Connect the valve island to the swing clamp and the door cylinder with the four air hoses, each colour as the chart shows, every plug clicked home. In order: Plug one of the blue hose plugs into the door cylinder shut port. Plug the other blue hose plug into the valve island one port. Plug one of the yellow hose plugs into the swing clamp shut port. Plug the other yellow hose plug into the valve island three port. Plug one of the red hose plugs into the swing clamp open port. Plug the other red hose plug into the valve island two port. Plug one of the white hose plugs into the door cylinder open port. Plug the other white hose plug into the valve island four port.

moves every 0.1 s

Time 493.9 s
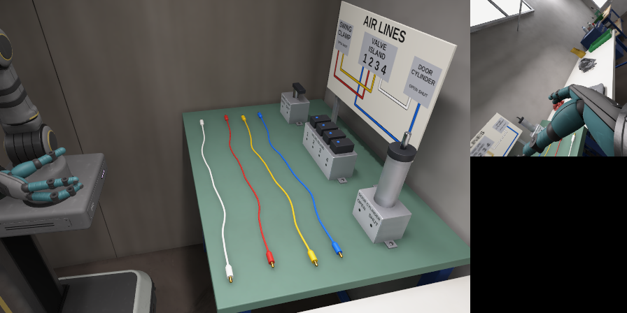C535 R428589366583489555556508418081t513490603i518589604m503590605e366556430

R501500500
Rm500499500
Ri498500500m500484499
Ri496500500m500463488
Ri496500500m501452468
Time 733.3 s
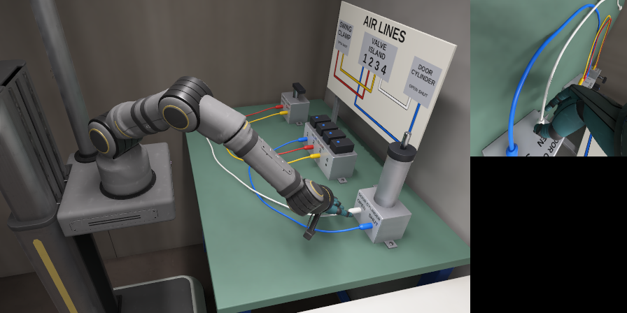C535 R573655406587549502480531593018t513518605i513560605m506537563e478574398

R487486505
R477479512502502503500
R470477519505504506500
R464478529508507510500
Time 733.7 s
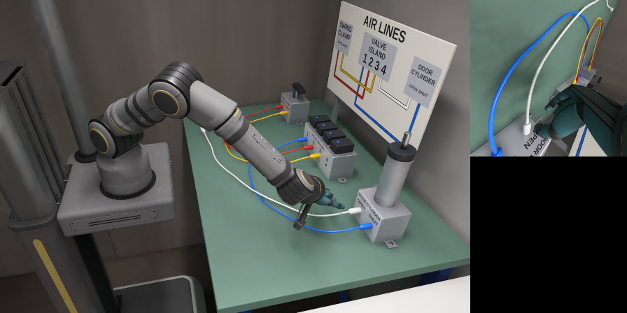C535 R566649410586552501482528594018t513518605i513560605m506537563e473566400

R460480536510510513500e472465517
R460484540511511515500
R461487540512512516500
R464490539512512516500
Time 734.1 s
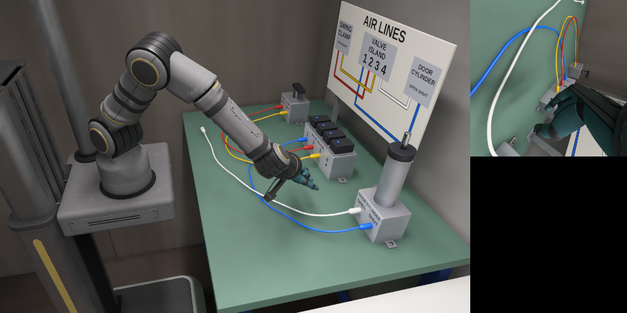C535 R551643423576565498491513599018t513518605i513560605m506537563e463554406

R466491538513512516500
R468493536513512516500
R470495535513512516500
R471496534512511516500
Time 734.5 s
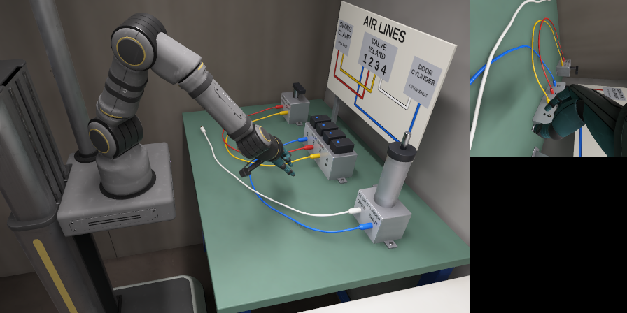C535 R539641436562579499505498600018t513518605i513560605m506537563e455548414

R472497533512511516500
R473497532512512516500
R475498533512512515500
R477499532512512515500
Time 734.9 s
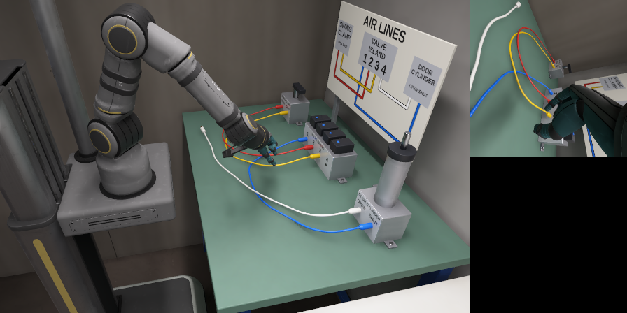C535 R528640448546589503522486597018t513518605i513560605m506537563e450545419

R478499532513512515500
R480499531513512516500
R482500532512512516500
R484501532512511516500
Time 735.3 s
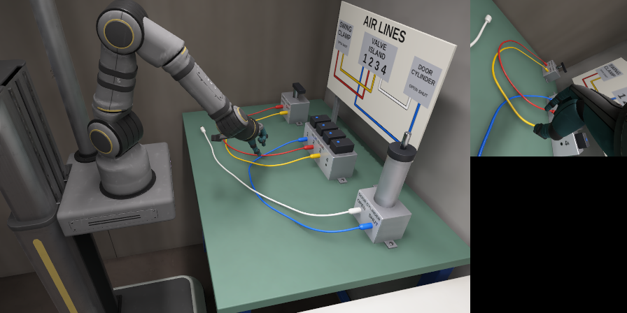C535 R520640459529595511540477589018t513518605i513560605m506537563e447544422

R485502533512511515500
R486502534512512515500
R487502535512512515500
R486503537513512515500
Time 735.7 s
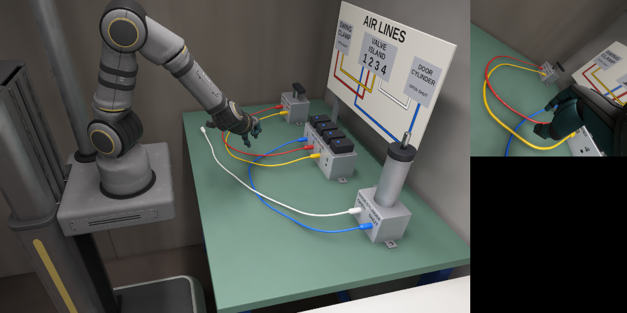C535 R514641472513597522556474578018t513518605i513560605m506537563e447544424

R485503537513512515500
R482504539512512516500
R480504540512512516500
R478506541512512515500
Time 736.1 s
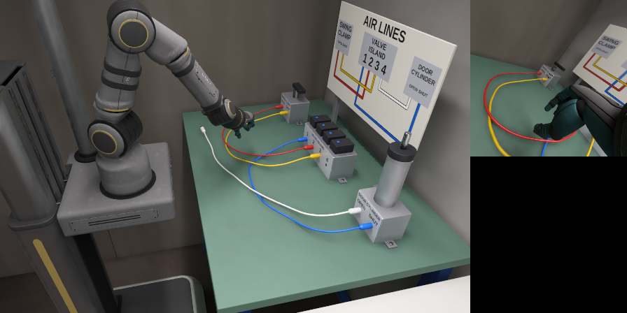C535 R508643486499593536572476565018t513518605i513560605m506537563e450544426

R476506542513512515500
R473508543512512515500
R470508544512512515500
R467510546512512515500
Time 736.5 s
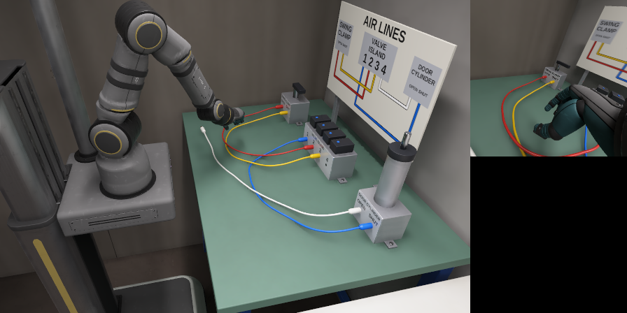C535 R498645503488586550585482550018t513518605i513560605m506537563e454546430

R465511546513512515500
R461514544512512515500
R458517538511512514500
R458520528510510513500
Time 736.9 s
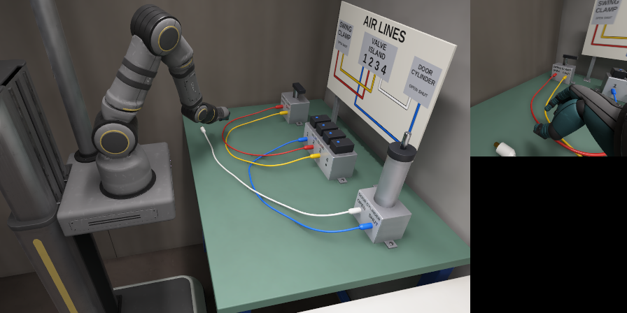C535 R484649519482574564593492535018t513518605i513560605m506537563e459550440

R461521518508509511500
R469520509506506507500
R478518503503503504500
R488512500
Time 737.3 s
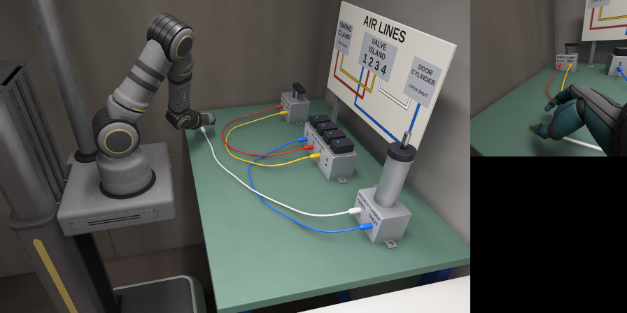C535 R472657524480567571596500527018t513518605i513560605m506537563e465557448

hold
R499501499
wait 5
R501499499
hold
hold
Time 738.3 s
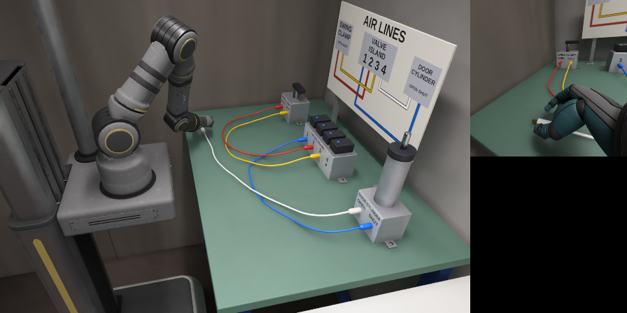C535 R470658524480567571596500527018t513518605i513560605m506537563e466558449

hold
R503498495500499500500
R504499491500497500500
R504507494500495500500
R501515500501495500500
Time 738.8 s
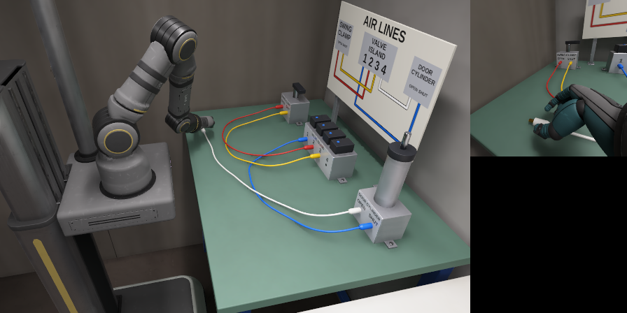C535 R471658522478567571595500530018t513518605i513560605m506537563e467558448

R500518503501496500500
R500515502
hold
hold
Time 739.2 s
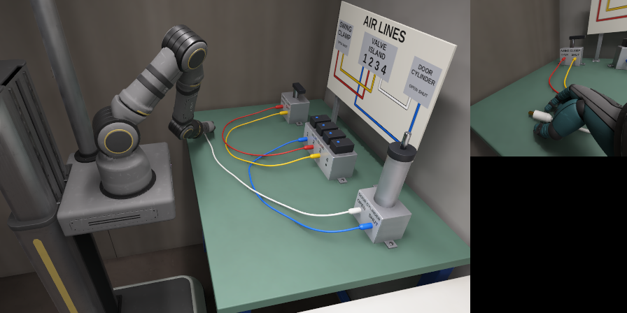C535 R471664523475567570594500533018t514518605i513560605m506537563e472564450

R500501499
Rt499503500i500497500
Rt499506500i500495500
hold
Rt499505500i500495500
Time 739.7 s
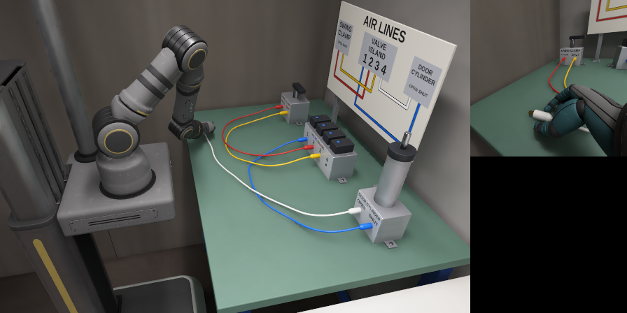C535 R471664523475566571594500533012t514522605i513557606m506537563e472564450

Rt499505500i500495500
Ri500495500
Rt499505500i500494500
Rt498506500i500494500
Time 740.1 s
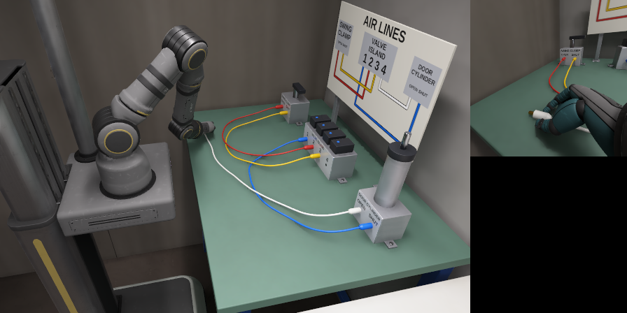C535 R471664523475566571594500533006t514526605i514553606m506537563e472564450

Ri500493500
Rt499504498i500495498
Rt499508497i501490496m500500498
Rt500513495i502486494m500500497
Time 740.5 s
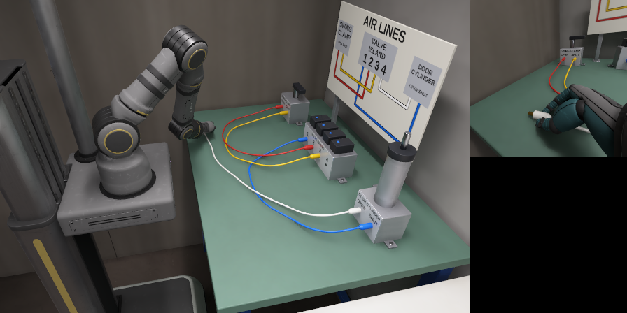C535 R471664523476566571594499533004t514527605i513551606m506537562e472564450

hold
Rm500500497
Rt500513496m500500497
hold
hold
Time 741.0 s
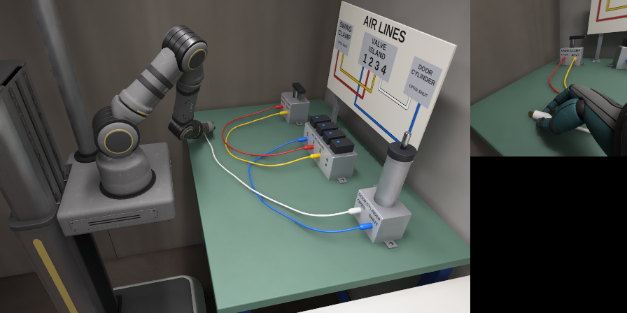C535 R471664523475566571594500533003t514528605i513550605m506537558e472564450

R503494501t501519493i503483493m500500497
R507487502499501500500t501520492i503481492
R516479501500503500500t501517494i503484494
R524475498500506501500t501511496i500489496m500500498
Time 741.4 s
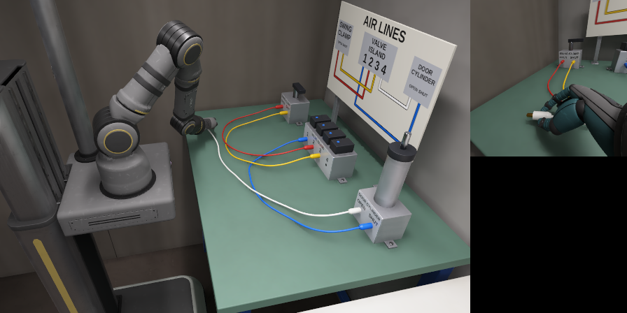C535 R474659524477567571595500531002t512529604i518550606m506537555e469560448

R535475490500509501500t502508498i497490497m500500498
R543477482500512502500t504508498
R547481472501515502500i500490497m500501499
R548485466501517502500t502510497
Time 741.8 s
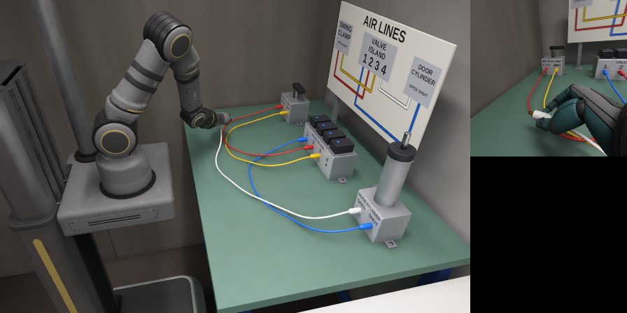C535 R489651517486566574599502516004t515528605i513550606m506538553e464554441

R547489462501519502500
R545491460501521502500
R542494461501522502500
R539495462500522502500
